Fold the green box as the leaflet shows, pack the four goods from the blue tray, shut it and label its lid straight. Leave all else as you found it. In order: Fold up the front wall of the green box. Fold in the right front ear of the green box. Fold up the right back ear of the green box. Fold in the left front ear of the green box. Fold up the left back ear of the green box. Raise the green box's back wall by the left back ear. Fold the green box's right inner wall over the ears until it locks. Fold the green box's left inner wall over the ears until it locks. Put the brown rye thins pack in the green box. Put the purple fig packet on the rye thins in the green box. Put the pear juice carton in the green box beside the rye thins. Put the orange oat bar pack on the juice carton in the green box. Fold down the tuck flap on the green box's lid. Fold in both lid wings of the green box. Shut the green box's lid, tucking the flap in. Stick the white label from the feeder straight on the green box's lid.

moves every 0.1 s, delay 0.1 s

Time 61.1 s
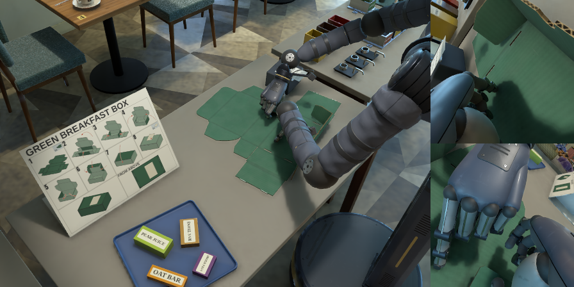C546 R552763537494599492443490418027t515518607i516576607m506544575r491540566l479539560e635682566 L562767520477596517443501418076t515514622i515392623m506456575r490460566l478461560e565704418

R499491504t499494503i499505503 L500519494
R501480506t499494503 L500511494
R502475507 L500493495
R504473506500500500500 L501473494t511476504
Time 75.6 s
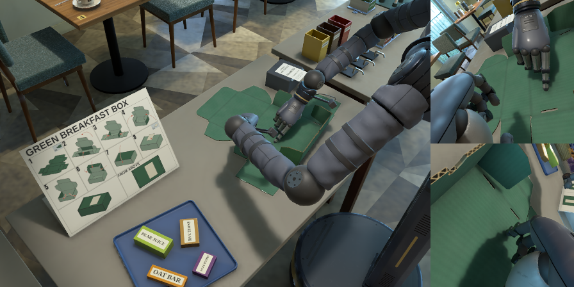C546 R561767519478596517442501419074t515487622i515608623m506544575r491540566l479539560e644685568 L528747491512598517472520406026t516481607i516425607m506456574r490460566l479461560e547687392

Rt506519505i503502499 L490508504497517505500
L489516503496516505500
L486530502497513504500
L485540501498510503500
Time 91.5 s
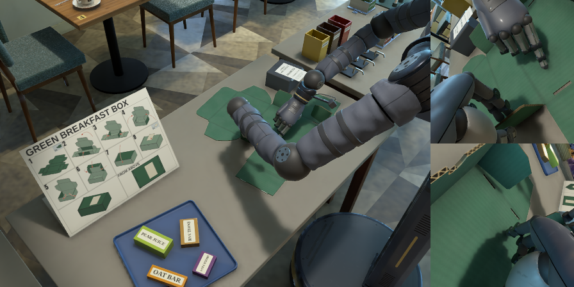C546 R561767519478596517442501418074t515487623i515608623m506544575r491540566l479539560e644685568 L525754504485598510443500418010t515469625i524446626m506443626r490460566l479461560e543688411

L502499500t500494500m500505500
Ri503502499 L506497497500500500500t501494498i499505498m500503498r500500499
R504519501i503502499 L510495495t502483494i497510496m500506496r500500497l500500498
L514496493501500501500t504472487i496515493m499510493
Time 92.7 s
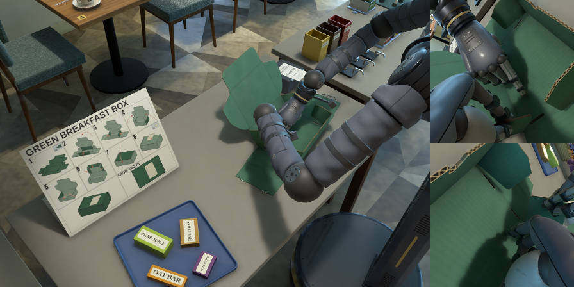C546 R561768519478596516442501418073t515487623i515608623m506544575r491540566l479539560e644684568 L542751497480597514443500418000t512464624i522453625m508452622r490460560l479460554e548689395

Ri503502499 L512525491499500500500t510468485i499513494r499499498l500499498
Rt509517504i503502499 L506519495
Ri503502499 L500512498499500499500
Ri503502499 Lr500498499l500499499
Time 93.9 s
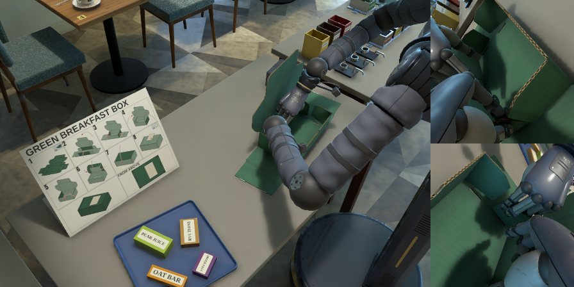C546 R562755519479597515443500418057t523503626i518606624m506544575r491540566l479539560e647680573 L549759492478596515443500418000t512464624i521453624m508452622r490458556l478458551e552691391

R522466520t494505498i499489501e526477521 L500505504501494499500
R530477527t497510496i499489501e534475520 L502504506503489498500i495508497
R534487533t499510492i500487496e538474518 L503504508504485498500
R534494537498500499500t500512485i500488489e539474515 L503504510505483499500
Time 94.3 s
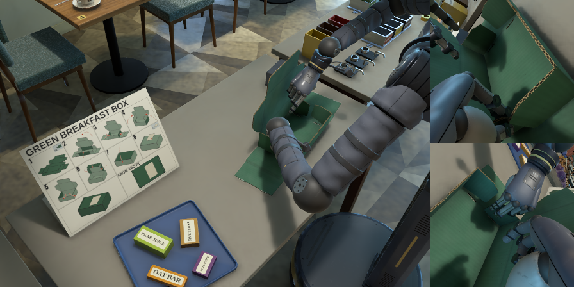C546 R573739528479597515443500418049t515504623i515594625m506544575r491540566l479539560e658670581 L549759494477596516452504412000t515464624i525453625m508451623r490457556l478458551e554692390

R533499539t501510486i501487483e537475512 L502505510505482499500i495511495m497512493
R531501540497500499500t500504491i501490486 L501505510506482499500
R531504539497500498500t500504496i500497493 L500504509506482499500
R530505541496500497500t499500500i499501500 L500504509506482498500t510469485i497514494m499510495
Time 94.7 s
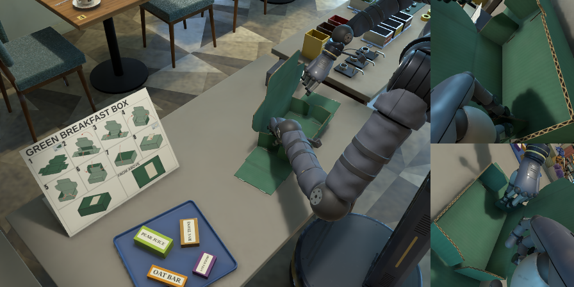C546 R588738545480597512442498418030t516515608i516577608m506544575r491540566l479539560e674659586 L551759498474595518477512404000t513463624i522451625m506450623r490457556l478458551e565700390

R529509542494499495500t501507498i501495498m500500498r499500499l500500499 L499504509506482498500
R525513542491499493500t500501499i500497500m500500499r499500500 L499505509505483498500
R520522539489499492500t501504499i501496499r500500499 L499506509505483497500i494512494m501509495
R515531535489499492500t500499500i500501501m500500501r500500501 L499507508505484497500
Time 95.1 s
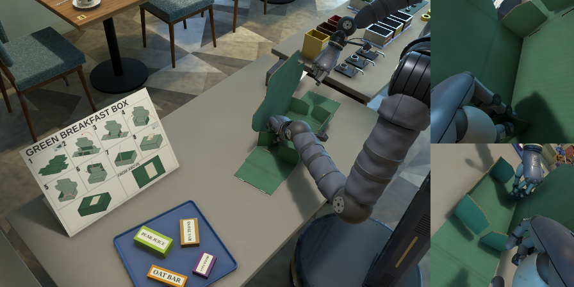C546 R601743562488599501443494418025t516519607i516574607m506544573r490540566l479539559e685655586 L551759502472594519502521402000t515463624i526452625m503450624r490457556l478458551e581707393

R511540526493499495500i500501500 L499511505503490498500
R508545517497500497500l500500501 L499515501t509472486i495517492m502511494
R506543510 L500519498
R504536507 L501522496t504474488i495519492m501513493
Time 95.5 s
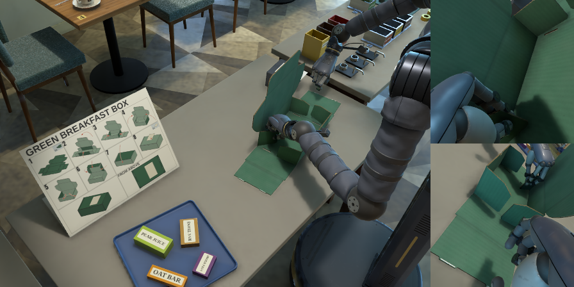C546 R606760572494599491443490419026t516519607i516575608m506544574r490540567l479539560e679664584 L550759505471593521514526404000t515460623i525448626m506448624r490457556l478458551e592711397

R501522505500500500500r500500499 L502523497
hold
R499502502
hold
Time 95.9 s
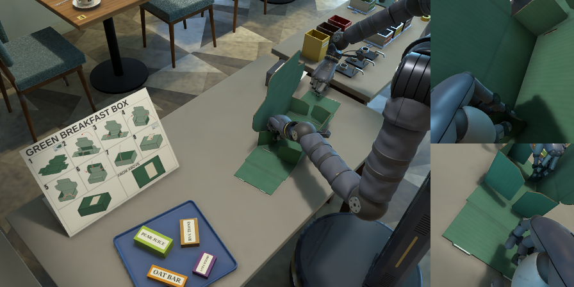C546 R607767573494599491443489419026t516519607i516575608m506544574r490540566l479539560e676670581 L551760505470593521514526405000t512461623i524449626m501449624r490457556l478458551e593711397

R497501501
hold
hold
R496509497
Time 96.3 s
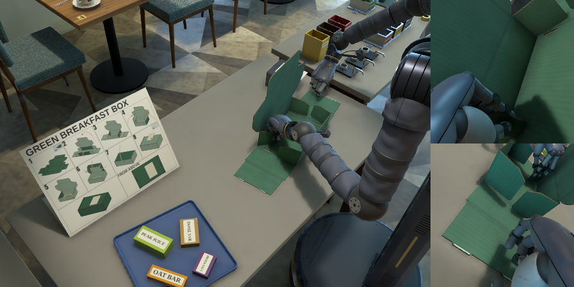C546 R607767573494599492443490419026t516519607i516575608m506544574r490540566l479539560e676670581 L551760505471593521514526405000t512461623i524449626m502449624r490457556l478458551e593711397

R494516493
R494514494
R495506498
R496505497
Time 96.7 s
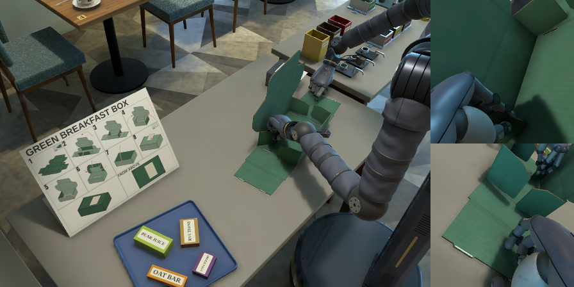C546 R606771571494600492442490419026t516519606i516575608m506544574r490540566l479539560e674673580 L551760505471593521514526405000t512461623i524449626m502449624r490457556l478458551e593711397

R495504496
R493504494
R492504493
R492504493
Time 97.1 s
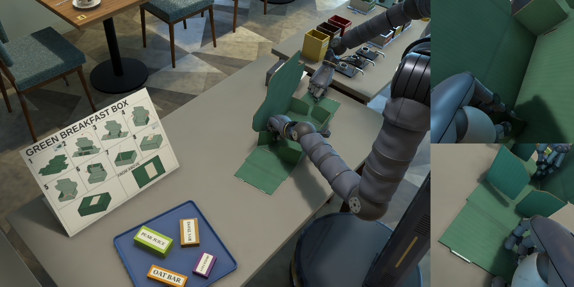C546 R605771569494600492442490419026t516519606i516575608m506544574r490540566l479539560e674673580 L551760505470593521514526405000t512461623i524449626m502449624r490457556l478458551e593711397

R493504493
hold
R495504494
R495503494t500503499
R495502494
Rt500504499
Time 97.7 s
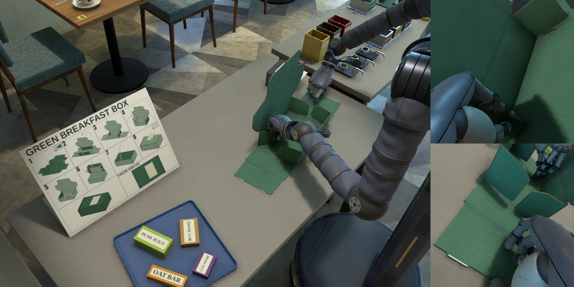C546 R604770569494600493442491419028t516516607i516575608m506544574r490540566l479539560e673673580 L551760505470593521514526405000t512461623i524449626m502449624r490457556l478458551e593711397

R495500494
R495497495t500505499
R495494495
R494490495t500506497
R494487494t500507497
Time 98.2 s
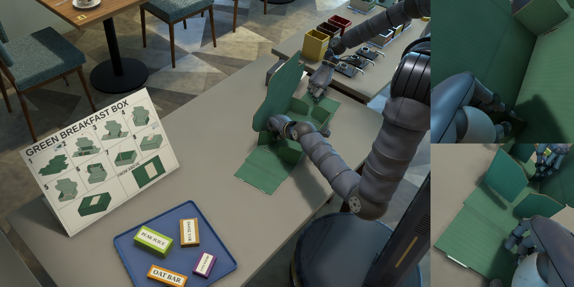C546 R604769568494600492442490419029t516516608i516575608m506544574r490540566l479539560e674672581 L551760505470593521514526405000t512461623i524449626m502449624r490457556l478458551e593711397

R493486492
R491485489t499504498i500496500
R489485487t500502499i501495500
R488484485t500501499i501495500
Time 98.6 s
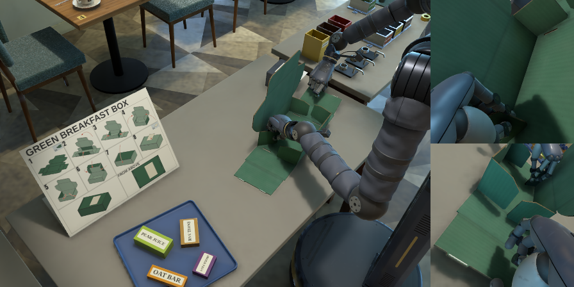C546 R603763568494600493442491419028t516516608i516574608m506544574r490540566l479539560e676668582 L551760505470593521514526404000t512461623i524449626m502449624r490457556l478458551e593711397

R486485483t499500500i501495500
R485487481t499500500i500495500
R484489479i500495500
R483492478i500495500
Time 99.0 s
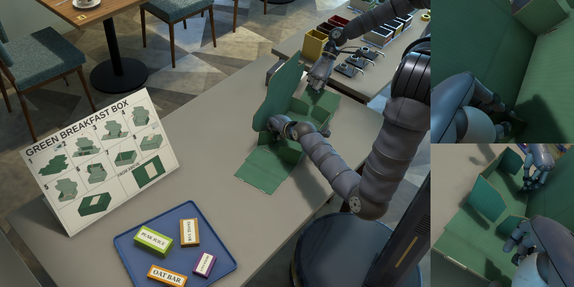C546 R601756564494600493442491419028t516513608i517568608m506544574r490540566l479539560e676664584 L551760505470593521514526405000t512461623i524449626m502449624r490457556l478458551e593711397

R483496478i501495500
R484501480i500495500
R488509487i501495500
R494515494i501495500
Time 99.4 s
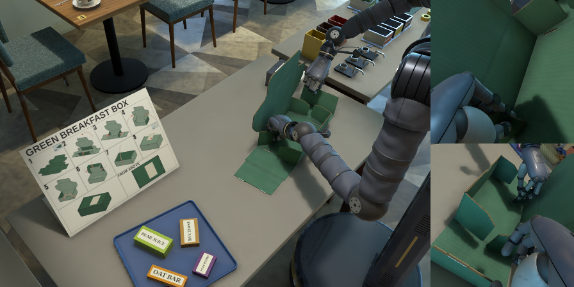C546 R594751555494600493442491419023t516515608i518562608m506544574r490540566l479539560e673663585 L551760505470593521514526405000t512461623i524449626m502449624r490457556l478458551e593711397

R499520501i501495500
R502524505i500495500
R503523508i500495500
R505520510i500495500
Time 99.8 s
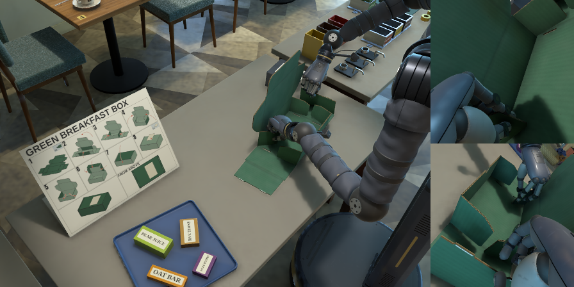C546 R592753552493600493443490419008t516527605i519556608m506544574r490540566l479539560e671665584 L551760504470593521514526405000t512461623i524450626m502449624r490457556l478458551e593711397

R499506507t501504499i500499499l500500499
R500501504t501513497i501495496m500500498r500501498l500501498
R500500503t501518494i502491492m500500497r500500497l501500497
R500501505t502517494i503488491m500500497r500500497l501501497
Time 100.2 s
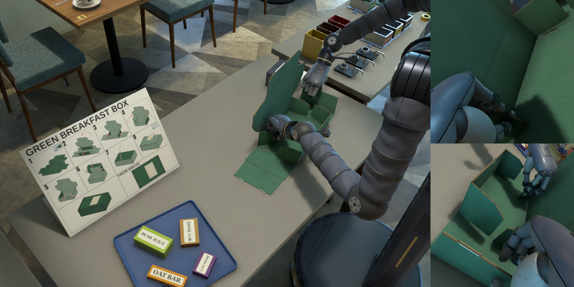C546 R595758555494599492443490419015t516518607i519553608m506544574r490540566l478539559e672667583 L551760505470593521514526404000t512461623i524450626m502449623r490457556l478458551e593711397

R500502506i502492495m500500497r500500497
R500503506t502516494i502489495m500500497r500500497l501501498
R499503505m500500497l500500498
R499504505i503486492m500500497r500500497l500500498
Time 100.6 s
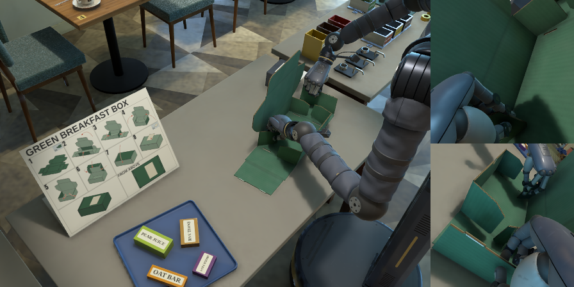C546 R596757557494599492443490419000t517532606i520547603m506544570r490540562l479540556e673667583 L551760505470593521514526404000t512461623i524450626m502449624r490457556l478458551e593711397

Rm500500497l500500498
Rt501513491m500500497r500501497l500501498
hold
Rm500500497r500501498l500501498
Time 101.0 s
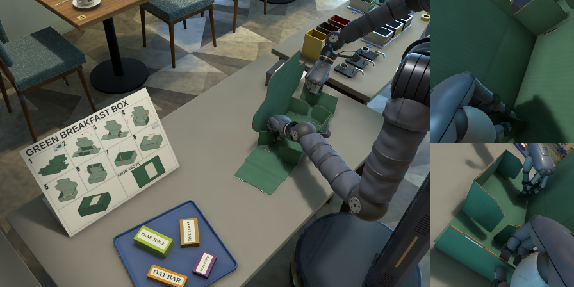C546 R597757558494599492443490419000t517533607i520547605m506544566r490540559l478540553e674667583 L551760505470593521514526405000t512461623i524450626m502449624r490457556l478458551e593711397

R497504502
R498500503
R498494503500501499500m500501499r499501499
R497487502
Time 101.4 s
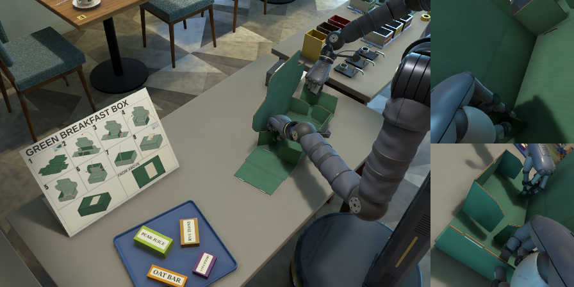C546 R597757558494599492443490419000t517533608i520547605m506544563r490541557l478541551e674666583 L551760505470593521514526405000t512461623i524450626m502449624r490457556l478458551e593711397

R495481500i503486488r500502499
R493478497
R491476494
R489475491
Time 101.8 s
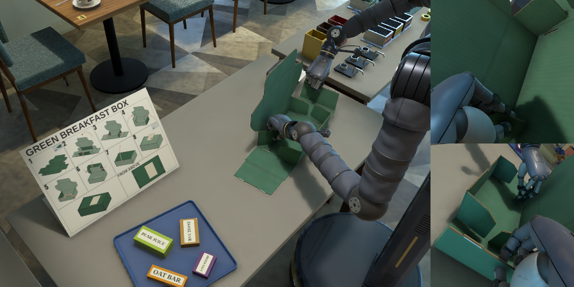C546 R596750557494599492442490419000t517533608i520547606m506545563r490543556l478541551e675663585 L551759505470593521514526405000t512461623i524450626m502449624r490457556l478458551e593711397

R488476488
R486480486
R485484484e490493503
R484488483e487496502
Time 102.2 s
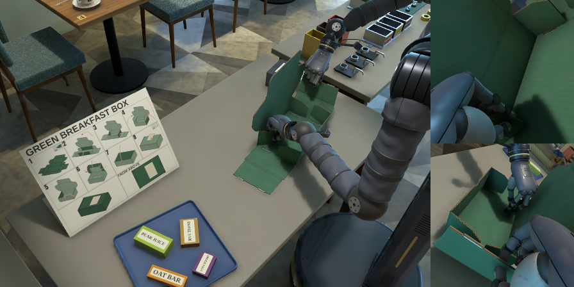C546 R592740552494600492442490419000t517533608i520547606m506545563r490543556l478541551e674659587 L551760505471593521514526404000t511461622i524450626m501449624r490457556l478458551e593711397

R482491479e485500501
R480495475t502515489i503488490e482503500
R478497475e482504499
Re486506498
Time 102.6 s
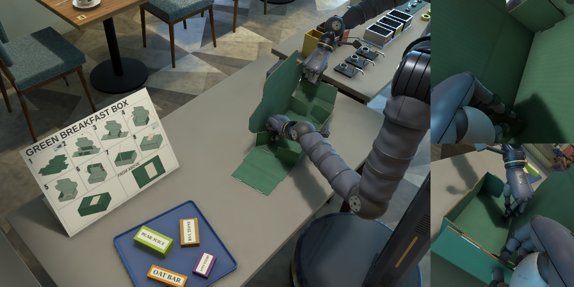C546 R589736547495600493441491420000t520530610i521544605m506545563r490543556l478541551e671657587 L550760505469593520514526404000t509461622i524449626m502449624r490457556l478458551e592711397

R490502492 L504517500
R501503504
R507505512499500501500 L507513499
R511507518
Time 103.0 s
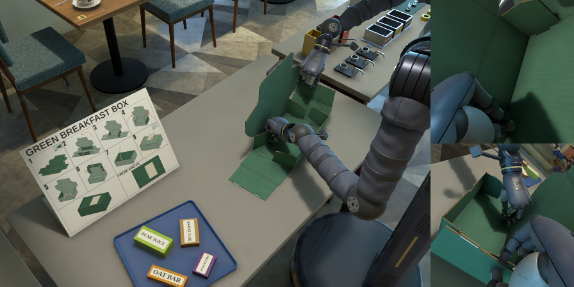C546 R586736544494600492442490419000t521531609i520545605m506545563r490543556l478541551e669658587 L549762504469593520514525404000t508457621i520463620m501447625r490456556l478458551e592711397

R513509521 L505513500
R513512519
R511514516t499512493i502491494
R507510512t500504497i501497498
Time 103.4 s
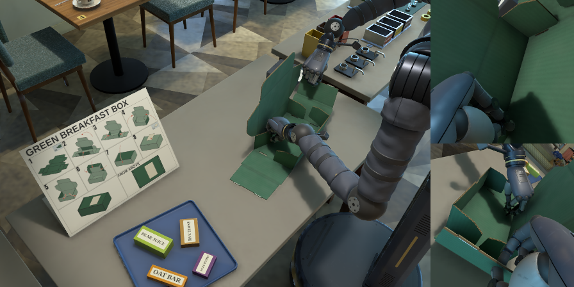C546 R591740551494599492442489419000t521531609i520545605m506545563r490543556l478541551e674659587 L550762504469593520513525404000t508457621i520463620m501447625r490456556l478458551e593711398

R505504509t500499500i500500501
R504499507t500498499i500502501
R504496506t500496499i499502501
R504489507t500495500i499504501 L502511498
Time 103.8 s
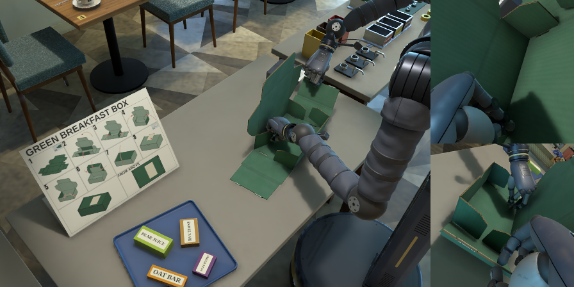C546 R594742555494599492442490419001t521530610i520547606m506545563r490543556l478541551e676659586 L550763505469593520513525404000t508457621i520463620m501447625r490456556l478458551e593711398

R506484509499500500500t498491498i498517501m500499505r500498504l500500503 Li499503498m504515492
R512485515495500503500t496486499i497524501m500499504l500499503
R519490521491500505500t494484507i496525503m500499508r500498507l501498506 Li499504498m503516491
R523497524489500507500t496491505i497518503m500500506r500500504
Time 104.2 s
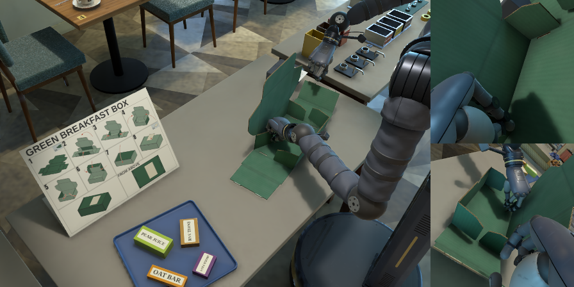C546 R597736559492599489442486420018t519520608i518562607m506544566r490542559l478541553e681655587 L550763505469593520513525404000t509457621i520463620m506446626r490456556l478458551e593711398

R521503522489500508500t498498500m500500506r500500504l500500503
R512504514493500505500t500502496l500500502
R503502505m500500502r500500502l500500502
hold
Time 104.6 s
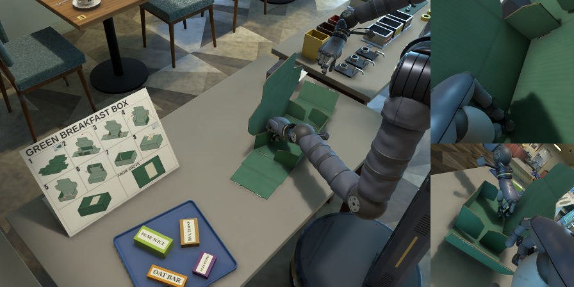C546 R605736567483595476444470423035t515512612i515580610m506544573r490541563l478540558e689656585 L550763505469593520513525404000t508457621i520463620m503446626r490456556l478458551e593711398

R499501499500500500500r500499501
Rr500499501
hold
hold
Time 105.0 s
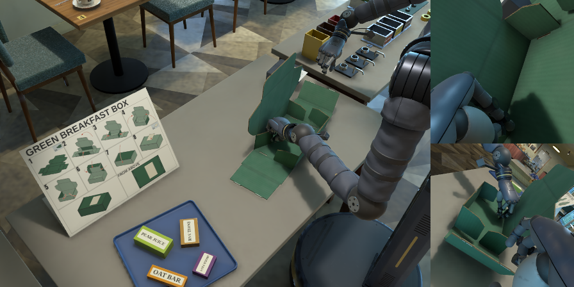C546 R605736567482595475444469423034t515513610i515580610m506544574r490540566l478539559e689656585 L550762505470593520513525404000t508457621i520463620m503446626r490456556l478458551e592711398

hold
R499500500
R500499499
hold
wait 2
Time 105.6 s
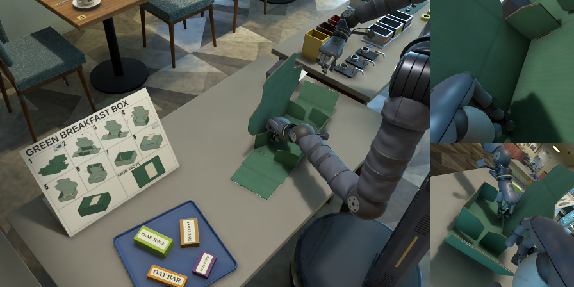C546 R606735566482595475444469423034t515513610i515580610m506544574r490540566l478539559e689655585 L550762505470593520513525404000t508457621i520463620m503446626r490456556l478458551e592711398

Rt500500501i500502503m500500502
Rt502495508i501509510m499502516
Rt501486513i502518514m498515537
Rt499479511i504518510m499547546
Rt498481505i507514503m501558533
Rt501488500i506507500m502542514
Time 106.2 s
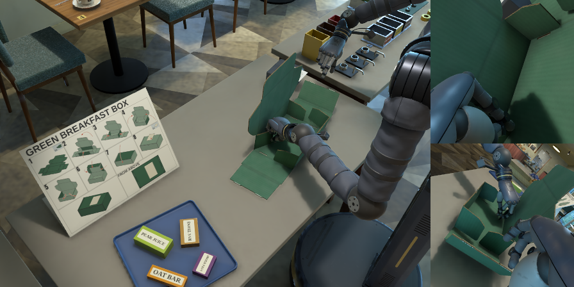C546 R606735566482595475444469423064t516499622i517599624m504559612r490540566l478539559e689655585 L550762505470593520513525404000t508457621i520463620m503446626r490456556l478458551e592711398

Rt500495500i504504500m501523501
Ri502501500 Li500504498
Lt509476489
Rt499503501i500498501m500499500 Li499505497
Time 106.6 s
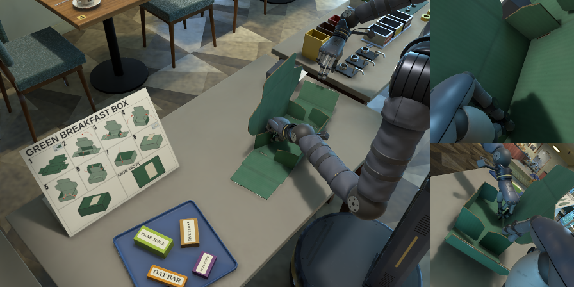C546 R606735566482595475444469423096t516487623i523606624m506605625r490540566l478539559e689655585 L550762505470593520513525404000t508457621i520463620m503446626r490456556l478458551e592711398

R503506505499500500500t500511501i500492500m500489500 Lt509476489i500505497
R508514511499500501500t500514501i500489500m500488500
R511520514498500501500t500513500i500489500m500488500
R511522514498500501500t500511500i500489500m500488500
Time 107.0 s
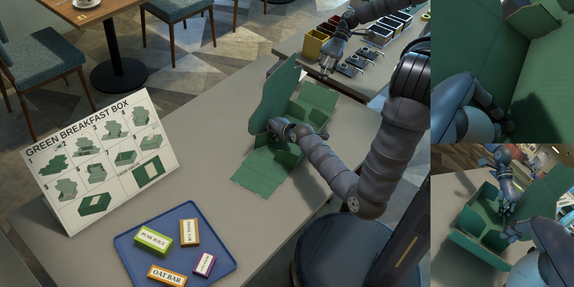C546 R607738568481595474444468423083t515498625i523595626m506597625r490540566l478539559e689657584 L550762505470593520513525404000t508457622i520464620m503446626r490456556l478458551e592711398

R506524508497500502500t500513500i500488500m500488500
R499526500497500502500t500506500i500490500m500489500
R494526494498500502500t500504500i500496500m500495500
R492526491498500501500t499500500m501500500
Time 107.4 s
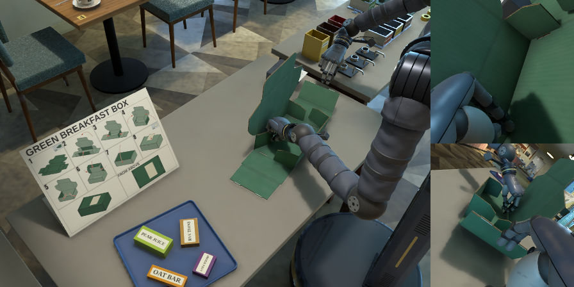C546 R610748571479593470445463425056t515511624i523582626m506583625r490540566l478539559e686663583 L550762505470593520513525404000t508457621i520464620m503446626r490456556l478458551e592711398

R491524489498500501500t500506500i500498500m500498500r500500499l501500499
R490522487498500501500t500503500i500499500m500498500r500500501l501500500
R488512486498500502500t501505500i500497500m500496500r499500500
R487500483t500499500i501500500m500499500r500500501e495501500
